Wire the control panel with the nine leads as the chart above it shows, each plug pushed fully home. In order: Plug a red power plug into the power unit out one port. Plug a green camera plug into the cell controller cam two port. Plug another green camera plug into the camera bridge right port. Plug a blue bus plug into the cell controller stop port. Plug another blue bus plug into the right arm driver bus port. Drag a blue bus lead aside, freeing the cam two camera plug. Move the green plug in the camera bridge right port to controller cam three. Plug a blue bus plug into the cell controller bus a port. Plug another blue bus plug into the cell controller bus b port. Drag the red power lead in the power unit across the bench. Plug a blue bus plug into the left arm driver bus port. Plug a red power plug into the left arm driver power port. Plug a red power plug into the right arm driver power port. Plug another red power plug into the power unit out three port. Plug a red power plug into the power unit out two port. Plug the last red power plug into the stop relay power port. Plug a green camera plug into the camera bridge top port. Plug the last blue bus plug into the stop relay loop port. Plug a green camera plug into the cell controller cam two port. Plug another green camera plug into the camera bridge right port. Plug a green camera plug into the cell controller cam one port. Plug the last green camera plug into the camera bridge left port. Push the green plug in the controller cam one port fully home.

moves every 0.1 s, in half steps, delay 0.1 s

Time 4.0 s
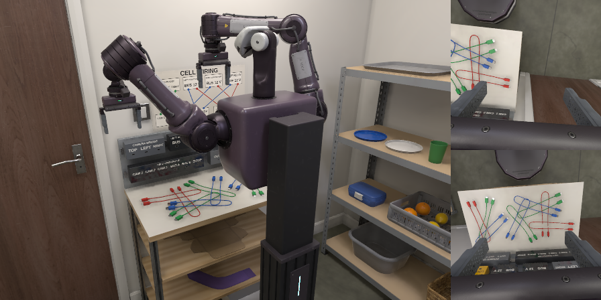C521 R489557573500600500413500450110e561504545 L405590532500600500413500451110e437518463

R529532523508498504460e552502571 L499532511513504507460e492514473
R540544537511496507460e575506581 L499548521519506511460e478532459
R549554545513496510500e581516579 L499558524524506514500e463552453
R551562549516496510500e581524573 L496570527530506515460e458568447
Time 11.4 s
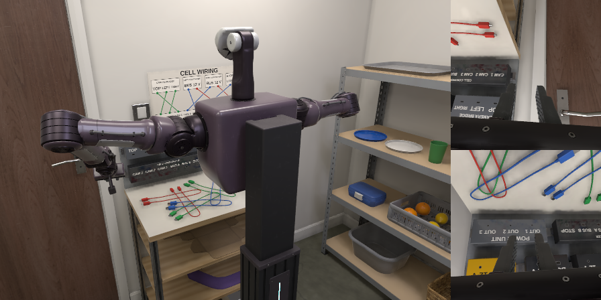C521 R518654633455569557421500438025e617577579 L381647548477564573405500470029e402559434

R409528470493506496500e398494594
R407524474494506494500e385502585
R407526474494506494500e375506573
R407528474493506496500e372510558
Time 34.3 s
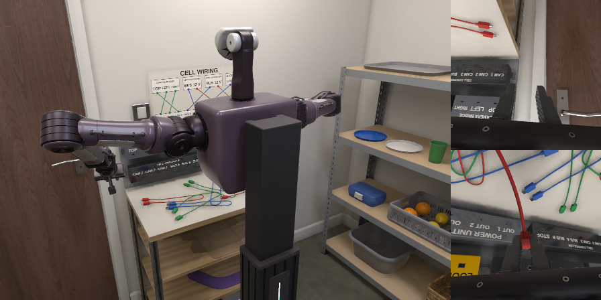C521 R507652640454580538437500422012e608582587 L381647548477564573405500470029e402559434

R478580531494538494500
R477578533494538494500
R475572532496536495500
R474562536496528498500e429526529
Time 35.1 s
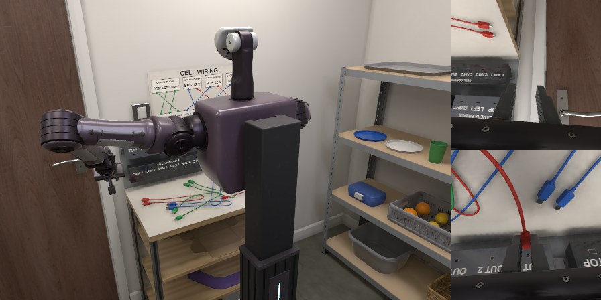C521 R496678656475585547412500452012e583593599 L381647548477564573405500470029e402559434

R484506530
R492500514
hold
hold
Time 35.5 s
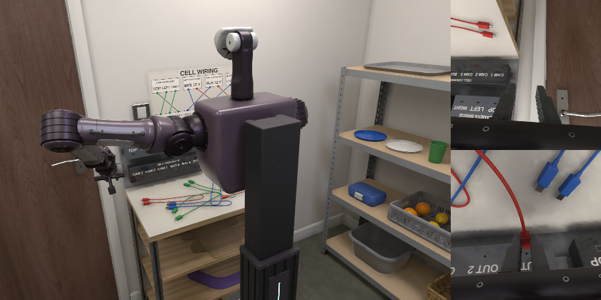C521 R493679661475585547412500452012e577595600 L381647548477564573405500470029e402559434

R503498499
R502500501
R499500511498502499500
R495500518
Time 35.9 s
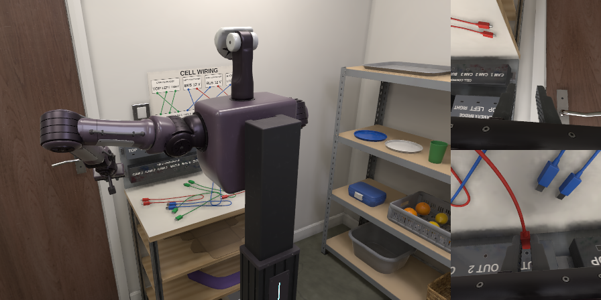C521 R493679662475585546412500452012e576595600 L381647548477564573405500470029e402559434

R491500520497500501500
R495500518498500499500
R495498513
R497498510
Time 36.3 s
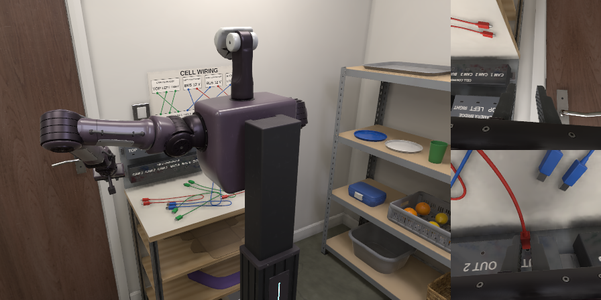C521 R491679666476586545412500453012e571595601 L381647548477564573405500470029e402559434

R497498510
R497498510
R497498514
R494498519
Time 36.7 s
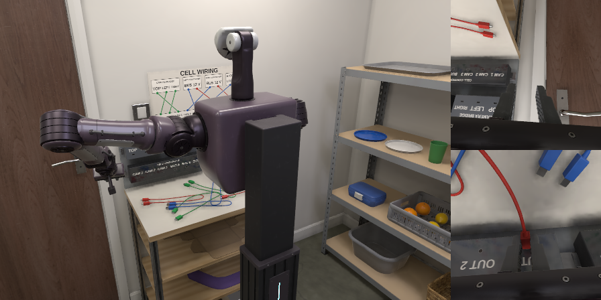C521 R490679667476586545412500452012e569596601 L381647547477564573405500470029e402559434

R493498521
R493498521
hold
R497498514
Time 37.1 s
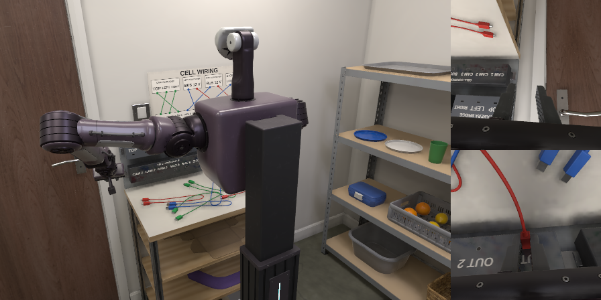C521 R489680669476587544412501452012e567596601 L381647547477564573405500470029e402559434

hold
hold
R502498505e501492503
R505498498e511492501
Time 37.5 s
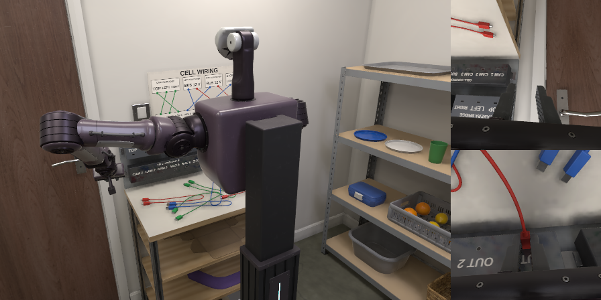C521 R489680669476586545412501452012e567595601 L381647548477564573405500470029e402559434

R505498496e507500499
hold
hold
R504498497
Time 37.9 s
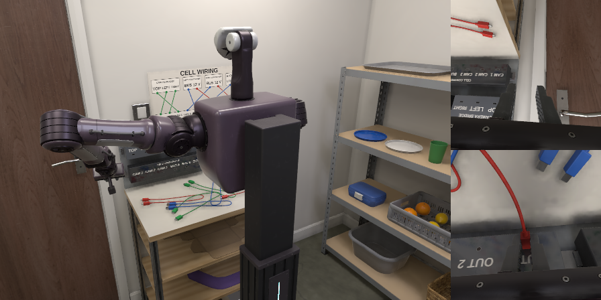C521 R489680669476586545412500452012e569595601 L381647548477564573405500470029e402559434

R504498497500500500514
hold
hold
hold
hold
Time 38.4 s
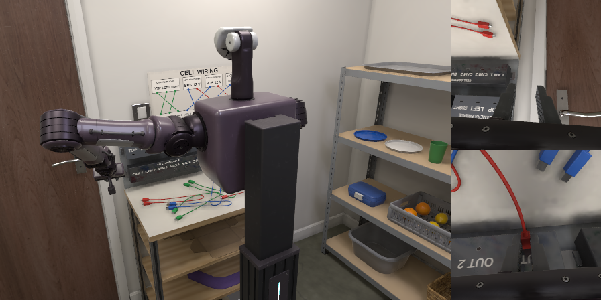C521 R490680669476586545412500452025e569595601 L381647548477564573405500470029e402559434

hold
R502496496 L504500502
R508488486 L517506514500496500500
R517478473 L535512528498490499500
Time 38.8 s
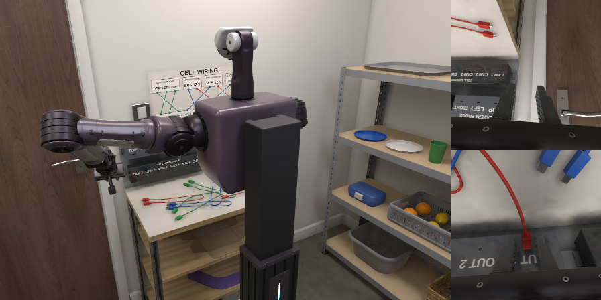C521 R490679667476586545412501452026e570594601 L382648549476564573405500469029e401561435

R527470455 L552518542496486498500
R534468439 L564520554496482500500
R540472431 L571524562497480501500
R544474428e561484485 L575526567498480499500
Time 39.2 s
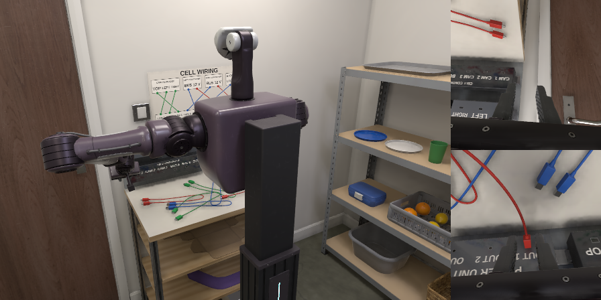C521 R497672655476586546412500452026e583592599 L395653561468566568410500457029e396583442

R550472434503498504500e567480478 L575528567496480498500
R559468443506496506500 L575528567496480498500
R574462456511492506500 L577528568496478498500
R583454470516488509500 L578528566496478498500
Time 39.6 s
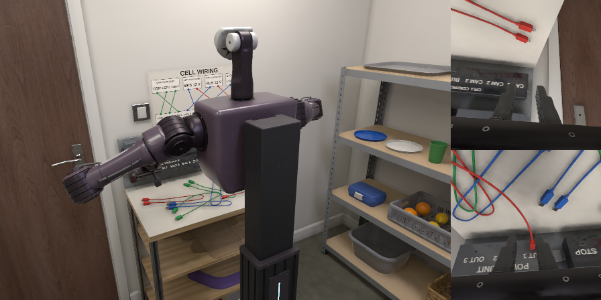C521 R510665643471582549414500450026e601587592 L410660576459568560418500443029e399614462

R587448479518486512500 L580526567496480498500
R589446483518484512500 L578526566496480498500
R586448486518484512500 L576528565496480498500
R578450486517486514500 L573528566497480496500
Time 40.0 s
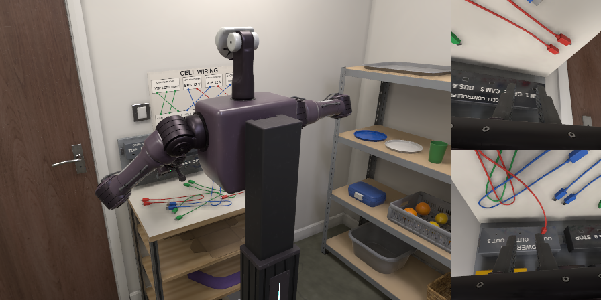C521 R529654640459572556420500440026e624579571 L427666591451571551427499431029e411628486

R563460489514488512500 L572528565499480497500
R548468492511492509500 L572528565499480497500
R525484496 L572528565497480496500
R506494497502498501500 L572528565497480496500
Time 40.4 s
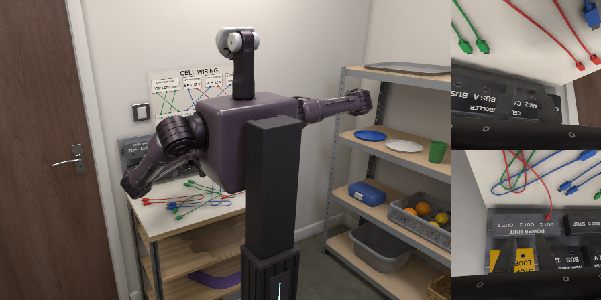C521 R540647638451564558424500436026e631572557 L443672607445573541439499421029e425630508

L560530561499482497500
L547534556500486496500
L524536548500490496500
L505536537501494498500
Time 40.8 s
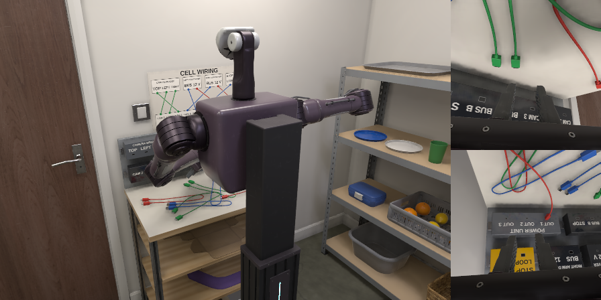C521 R540647639450564558424500435026e631572557 L453680620442574534449499414029e440627523

L493532526
L488526518e516484520
L489514508
hold
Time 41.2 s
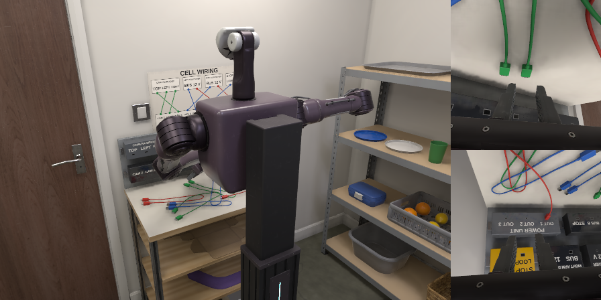C521 R540647639450564558424500435026e631572557 L452686625442574533450500413029e444624528

hold
hold
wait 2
R496498498
R495498497 L497498496
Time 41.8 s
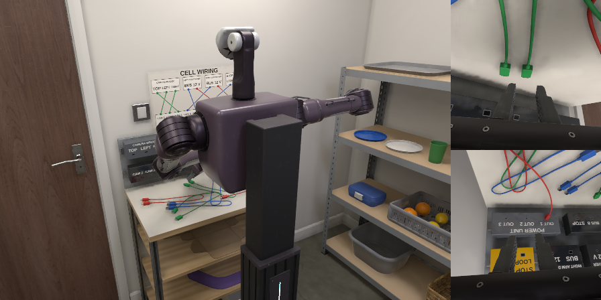C521 R540647639450564558424500435026e631572557 L452686625442574533450500414029e444624527

hold
hold
hold
L493508501499500497500
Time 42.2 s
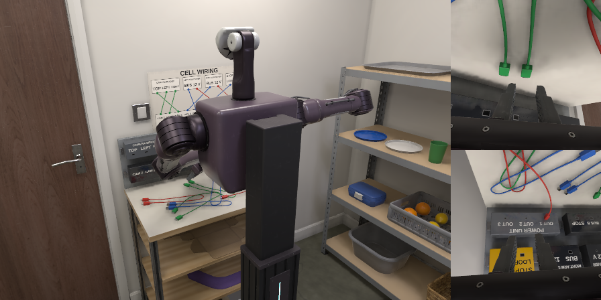C521 R539647638450564558424500435026e631573557 L451686624442574533450500414029e444625527

L486518504499502497500
L483526506499504497500
L482530508497504496500
L484530505
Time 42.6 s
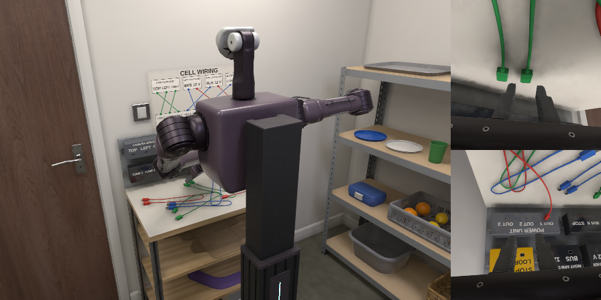C521 R539647639450564558424500435026e631573557 L448691626445576533448500415029e445624528

L487524502501502498500
L493518501
L494512499
L498506499
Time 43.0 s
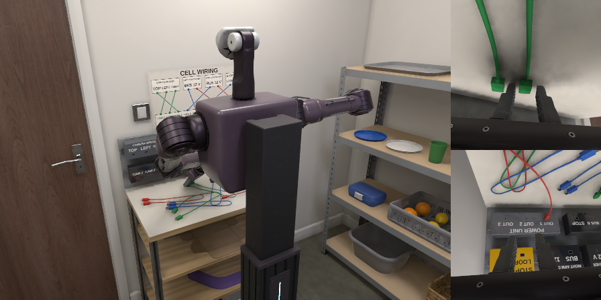C521 R539647638450564558424500435026e631573557 L446696627445577534447500415029e446624529

hold
hold
L499498497500500500471
hold
hold
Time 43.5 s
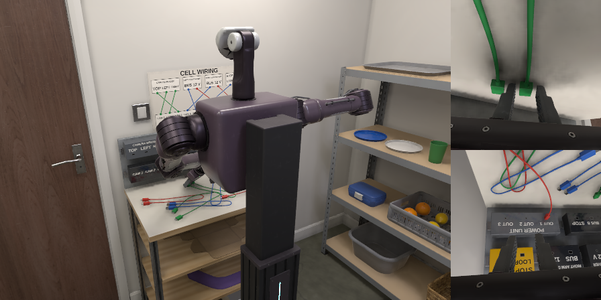C521 R539647638450564558424500435026e631573557 L446697628445577534447500415029e446624529

hold
hold
hold
hold
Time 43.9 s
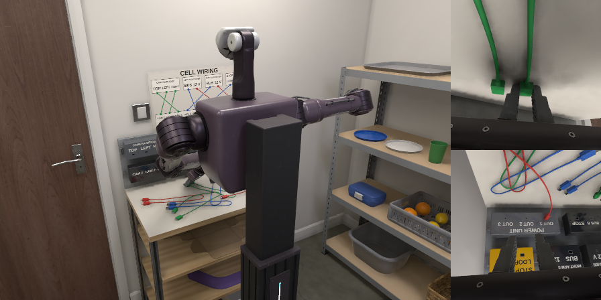C521 R539647639450564558424500435026e631573557 L446697628445577534447500415017e446624529

hold
L501482494
L504466493
L507452488
L510442482
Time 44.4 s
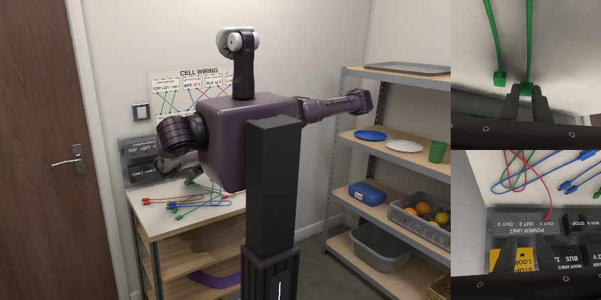C521 R539647639450564558424500435026e631573557 L447690626445577534447500415017e443624527

L511438472
L511442460498504499500
L495454451498510499500
L473466449500514500500
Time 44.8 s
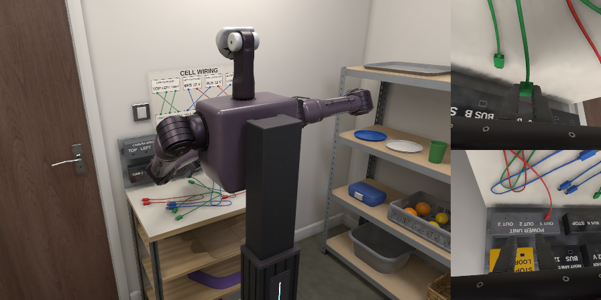C521 R539647639450564558424500435026e631573557 L449678619447577536444500417017e436629520

L447482450500522500500
L426492452498530499500e433508431
L415498455496532498500e430500427
L411500458497534496500e433490427
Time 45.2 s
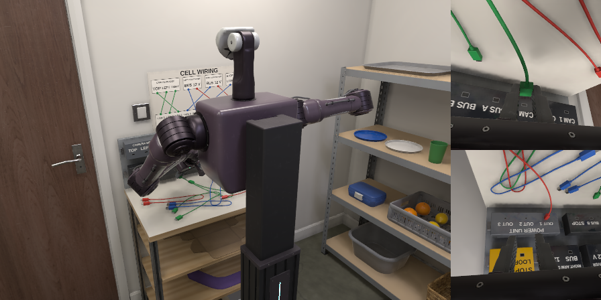C521 R539647638450564558424500435026e631573557 L435676609456578545428500430017e421631504

L415502464499532497500e437480431
L418502471498530499500e447474443
L429502488498524499500
L440504506498518499500
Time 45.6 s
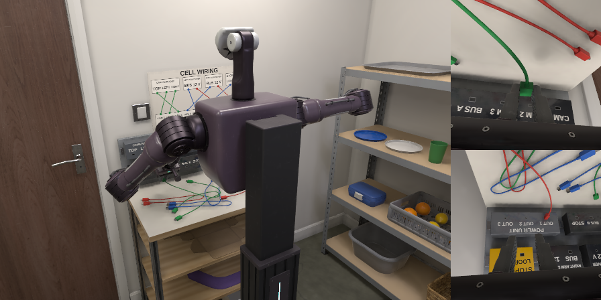C521 R539647638450564558424500435026e631573557 L417676603468579553415500448017e410626491

L455508523500510500500
L467510535
L477508533
L484506525500500500500
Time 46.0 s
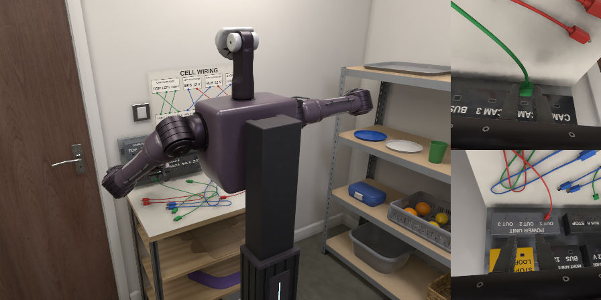C521 R539647639450564558424500435026e631573557 L409679610471579554412500452017e409624495

L491500513
L497498501
hold
hold
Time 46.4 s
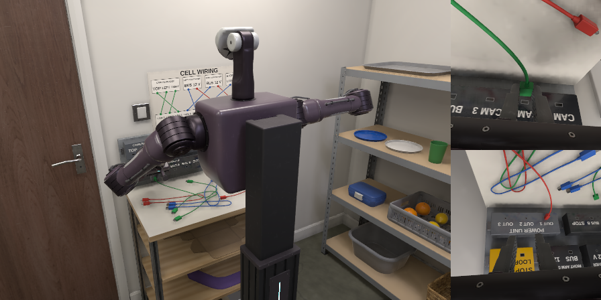C521 R539647638450564558424500435026e631573557 L408679612471579554412500452017e410623496

hold
L492500510502500501500
L485500519
L482498524504500502500
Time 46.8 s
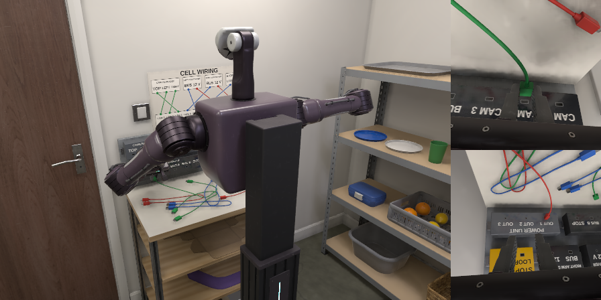C521 R539647638450564558424500435026e631573557 L407679614470579554412500452017e410623498

L484498525
L488498518
L491496513
L493498508
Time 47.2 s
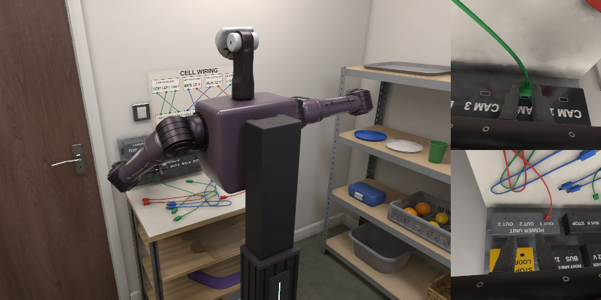C521 R539647639450564558424500435026e631573557 L404679619470578555412500452017e411622502

L493498508
L492500510
L491500513502500501500
L490500515
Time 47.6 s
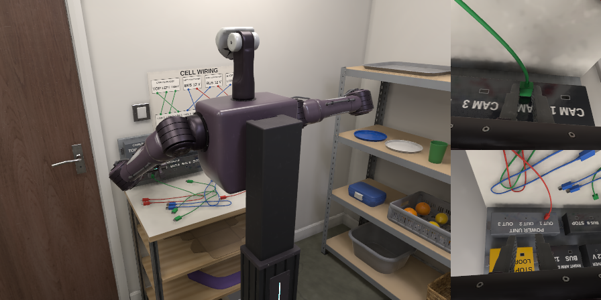C521 R539647638450564558424500435026e631573557 L403679620470578555412500452017e412622504

L489500517
hold
hold
hold
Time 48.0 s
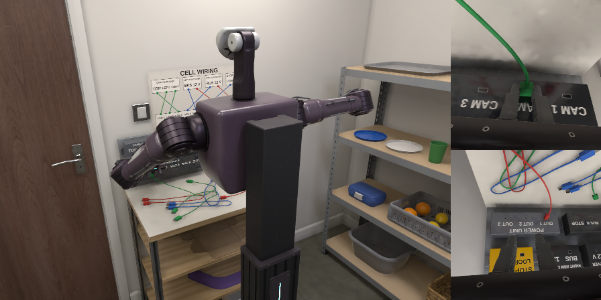C521 R539647638450564558424500435026e631573557 L402679621470578555412500452017e412621505

L497498501e495494502
L501498494
L501498494
L501498494
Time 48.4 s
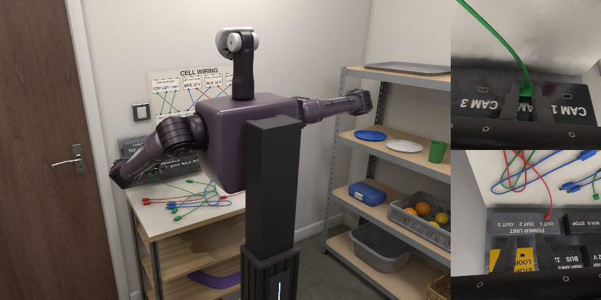C521 R539647639450565558424500435026e631573557 L402679621469577556412500452017e411621504

hold
hold
hold
hold
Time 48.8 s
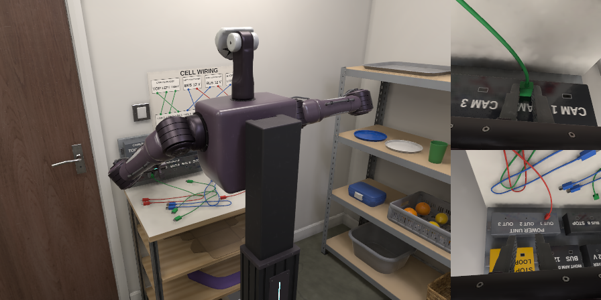C521 R539647639450564558424500435026e631573557 L402679621469577556412500452017e411621504

L501498494500500500514
hold
hold
hold
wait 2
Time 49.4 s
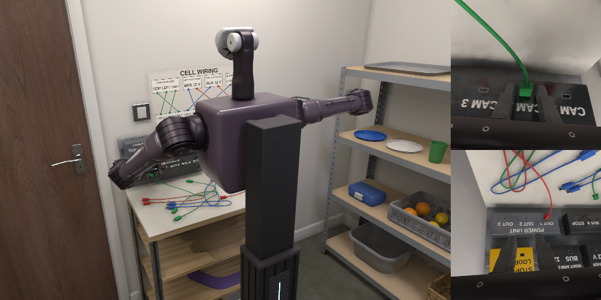C521 R539647638450564558424500435026e631573557 L403679621469577556412500452031e411621503

L500498496
L504490489
L510482478
L518476464
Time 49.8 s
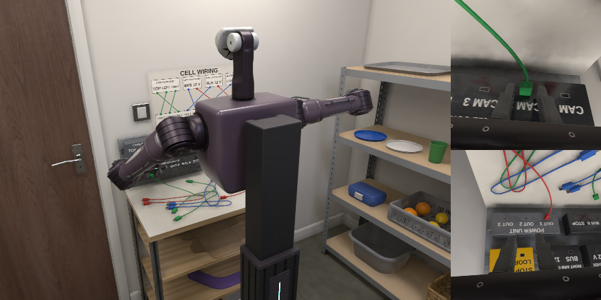C521 R539647639450564558424500435026e631573557 L404677619469577556412500452031e410621501

L523474453
L528474440
L531474435
L531478435e489504457
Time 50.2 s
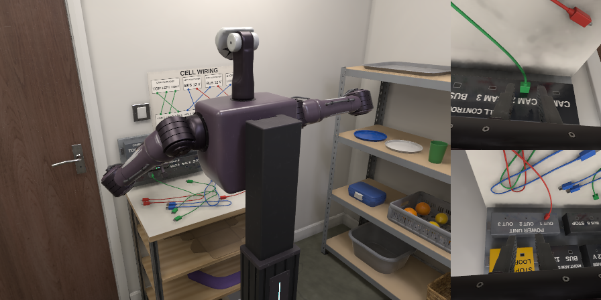C521 R539647638450564558424500435026e631573557 L410672607469577556412500452031e408623491

L529482439e491502463
L525486450e496504470
L519490462e499504481
L509496480498500499500
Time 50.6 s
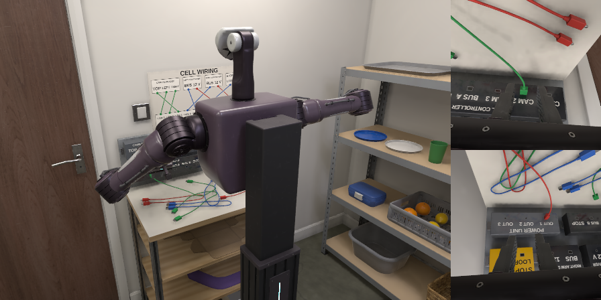C521 R539647638450564558424500435026e631573557 L416669596469577556412500452031e406624484

hold
hold
hold
B500499500
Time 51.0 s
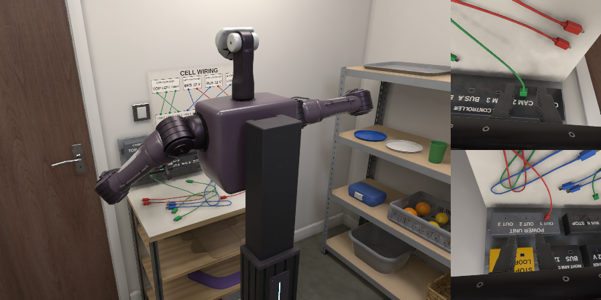C521 R539647639450564558424500435026e631573557 L416669596470578555412500452031e406624484

B500492500
B499480500
B499467501
R512502502499500502500 L511496501 B498458501
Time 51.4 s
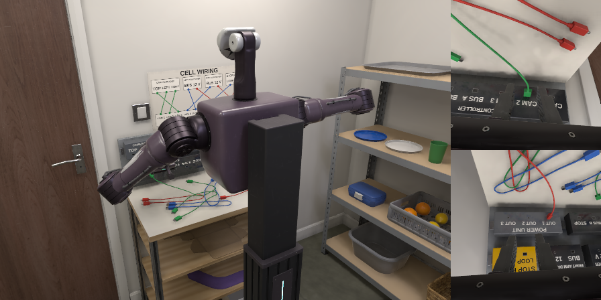C521 R545646641450564558424500435026e638573561 L422669599470578556412501452031e413624487

B498451500
B498449500
R497498496 B499452500
B499459500
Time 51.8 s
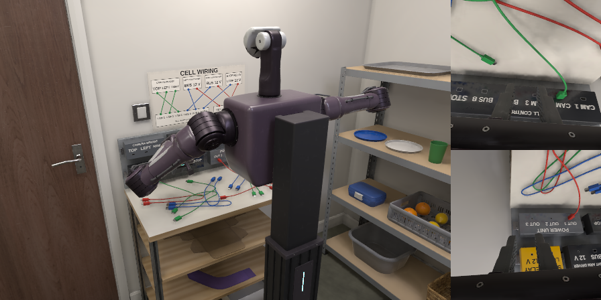C521 R566647652450564558424499435026e657573571 L443668609469578555412500452031e433624497

B499468500
B499480501
B499492501
hold
